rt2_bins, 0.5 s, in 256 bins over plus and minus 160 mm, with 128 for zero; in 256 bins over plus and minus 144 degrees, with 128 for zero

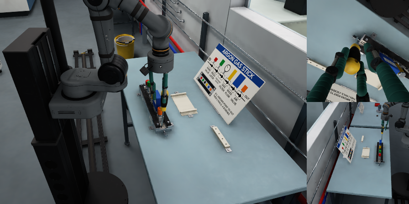R 407 -31 230, 2 -1 -100, -100 1 -2, 38. Base. Camera 384 -911 846, -1 81 -59, 100 1 0

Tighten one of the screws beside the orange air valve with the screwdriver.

0 119 151 126 128 128 148 198 128 128 128
